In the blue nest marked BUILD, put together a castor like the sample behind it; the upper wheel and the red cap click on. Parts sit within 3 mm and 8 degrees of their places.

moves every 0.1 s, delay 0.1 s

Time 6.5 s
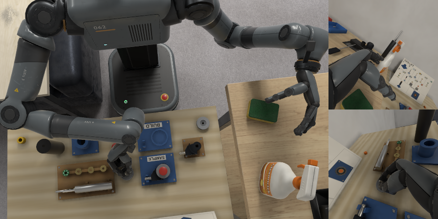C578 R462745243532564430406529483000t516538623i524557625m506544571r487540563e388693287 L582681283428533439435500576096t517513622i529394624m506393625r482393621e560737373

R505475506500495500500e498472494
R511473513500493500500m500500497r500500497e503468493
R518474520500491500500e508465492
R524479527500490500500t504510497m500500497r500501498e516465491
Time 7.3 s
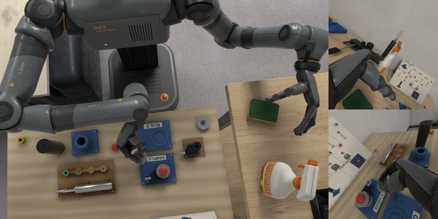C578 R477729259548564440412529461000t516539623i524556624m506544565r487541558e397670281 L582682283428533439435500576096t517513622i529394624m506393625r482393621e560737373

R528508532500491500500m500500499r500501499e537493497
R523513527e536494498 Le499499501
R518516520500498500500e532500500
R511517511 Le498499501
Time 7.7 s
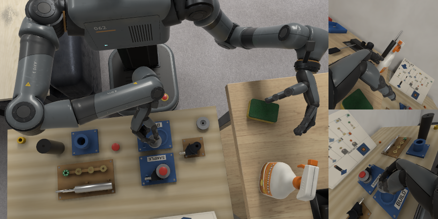C578 R489733273554564445417528451000t516539623i524556624m506545564r486542557e412667280 L582681283428533439435500576096t517513622i529394624m506393625r482393621e561738373

R504516506
R501509502501500500500
R499505501
hold
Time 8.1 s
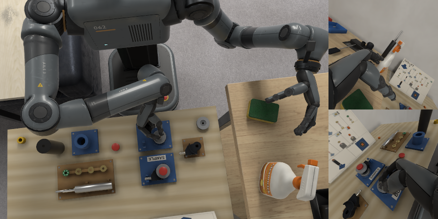C578 R492739276555564446418528451000t516539623i524556624m506545563r486543556e418669280 L582681283428533439435500576096t517513622i529394624m506393625r482393621e560737373

hold
hold
R500502500501500500500
R500504499502500500500
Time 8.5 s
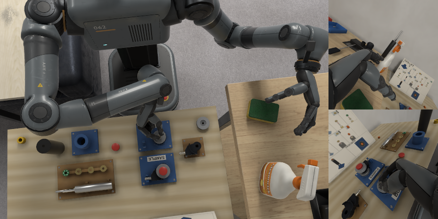C578 R492739276555564446418529451000t516539623i524556624m506545563r486543556e418669280 L582681283428533439435500576096t517513622i529394624m506393625r482393621e560737373

R500504499
R499504500
hold
hold
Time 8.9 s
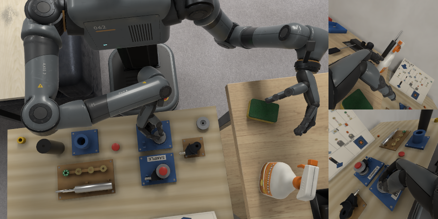C578 R492741276555565447418529451000t516539623i524556624m506545563r486543556e418670280 L582681283428533439435500576096t517513622i529394624m506393625r482393621e560737373

hold
R500500500500499500500t502506498i499495498
R500499500t501502499i500498499
Rt500499500i500501500
Rt500499500i500501500
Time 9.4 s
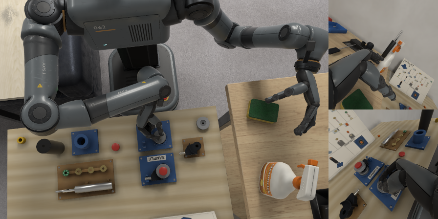C578 R492741276555565447418529451000t516538623i524557624m506545563r486543556e417670280 L582681283428533439435500576096t517513622i529394623m506393625r482393621e560737373

Rt500498500i500502500
Rt500497500i500502500
Rt500493500i500506500m500500502r500499502
Rt501489500i501509500m500499506r500499505
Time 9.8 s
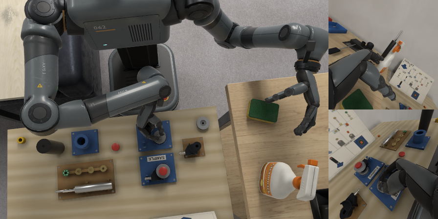C578 R492741276555565447418529451000t516535623i525559624m506545563r486543556e417670280 L582681283428533439435500576096t517513622i529394624m506393625r482393621e560737373

Rm500498507r500499505
Ri500504501m500499507r500499506
R499499500t500497501i500503501m500500505r500499505
R498491503500501501500t500492500i501507500m500501504r500499504
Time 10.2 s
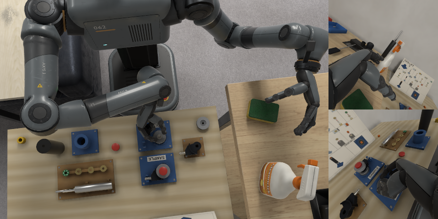C578 R492741276555565447418529451013t517526623i525568625m506543572r487541563e417670280 L582681283428533439435500576096t517513622i529394624m506393625r482393621e560737373

R500484505499504503500t500487500i501512500e509489501
R513482504498507506500t500484500i502516500r500500501e532481505
R529485502498510509500t500482500i502517500r500500501e551485510
R542494498498511511500t500482500i502517500
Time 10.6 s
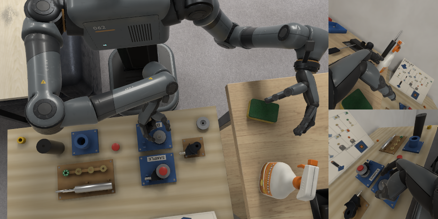C578 R494735277547567443413523456036t517511624i527582625m506544575r487540566e423665280 L581681283428533439435500576096t517513622i529394624m506393625r482393621e560737373

R547503495497512511500t500482499i501514500
R542508493497510509500i501510500
R535509492498507506500i501506499
R525510490i500503500
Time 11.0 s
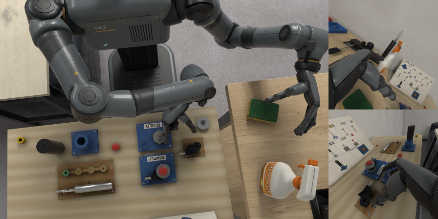C578 R512736275526571434405508471065t517491623i528600625m506544575r487540567e448668289 L582682283428533439435500576096t517513622i529394624m506393625r482393621e560737373

R515510490
R507507493
R502504497
R500501499
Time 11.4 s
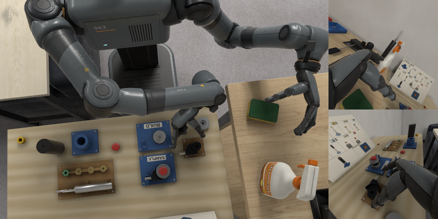C578 R518740272525571434404507472067t517490623i529602625m506544575r487540567e455672293 L582681283428533439435500576096t517513622i529394624m506393625r482393621e560737373

R499500500500500500500
hold
hold
R502505492
R504510485
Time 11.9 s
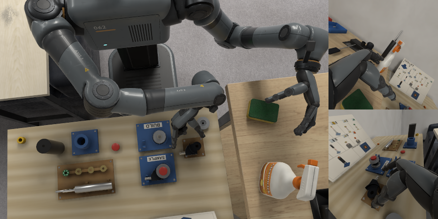C578 R518740271525571434404507472066t517490623i529602625m506544575r487540567e455672293 L582681283428533439435500576096t517513622i529394624m506393625r482393621e560737373

R505513484
R504514488e502516502
R501513493e498516500
R500510497500500500500e497512500
